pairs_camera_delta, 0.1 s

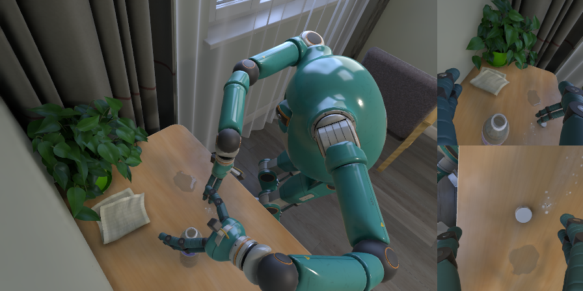R 3 135 952, -11 64 76, -54 61 -58, 126, tips 0 -75 146, 12 74 147, -12 74 147. L -67 158 614, -72 -29 63, 63 -67 40, 126, tips 0 75 145, 12 -74 147, -12 -74 147. Camera 892, 11 -63 -77

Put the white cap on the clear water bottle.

R: position x=+0 y=+0 z=+1 index index_x=+0 index_y=+0 index_z=+0 | L: position x=+17 y=+52 z=-23 rotation rx=-1.5 ry=-9.3 rz=-3.2
